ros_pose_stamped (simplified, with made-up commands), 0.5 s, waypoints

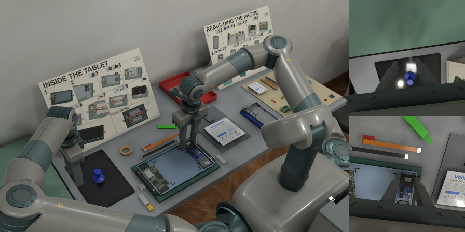R 517 -56 38, 0 0 -100, 1 -100 0, 39. L 581 372 70, 0 1 -100, 100 0 0, 50. Camera -208 574 1022, 59 -46 -66, -59 -81 3
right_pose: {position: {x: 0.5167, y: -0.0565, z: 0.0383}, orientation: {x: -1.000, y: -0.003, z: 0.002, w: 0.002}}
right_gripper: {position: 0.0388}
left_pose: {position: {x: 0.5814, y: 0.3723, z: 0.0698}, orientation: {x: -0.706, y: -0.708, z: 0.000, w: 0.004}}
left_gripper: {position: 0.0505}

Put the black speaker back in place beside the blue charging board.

right_pose: {position: {x: 0.5172, y: -0.0564, z: 0.0330}, orientation: {x: -1.000, y: 0.003, z: -0.001, w: 0.001}}
right_gripper: {position: 0.0488}
left_pose: {position: {x: 0.5807, y: 0.3739, z: 0.0695}, orientation: {x: -0.707, y: -0.707, z: -0.002, w: 0.002}}
